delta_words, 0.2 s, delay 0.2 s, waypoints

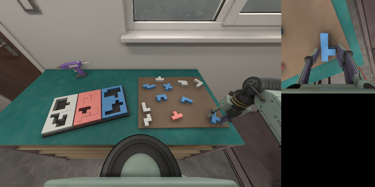R 420 479 230, 0 100 1, 89 0 -46, 53. Base. Head 0 50. Camera 517, 0 77 64, 100 0 0

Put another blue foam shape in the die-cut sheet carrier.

R right 0 ccw 1 close 22 B500500500 E501500
